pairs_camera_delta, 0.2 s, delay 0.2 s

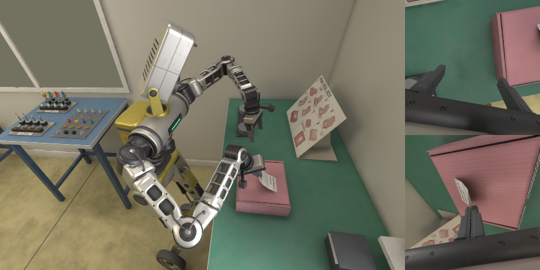R 230 159 886, 56 45 69, -83 32 47, 0. L 263 -9 1055, 27 80 53, -53 59 -61, 100. Base. Camera 858, -8 -76 -64

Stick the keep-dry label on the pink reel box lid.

R: position x=-5 y=+22 z=+21 rotation rx=+3.1 ry=-11.6 rz=+13.4 grip=+1 | L: position x=+0 y=+0 z=+0 | base forward=+0 left=+0 turn_left=+0.0
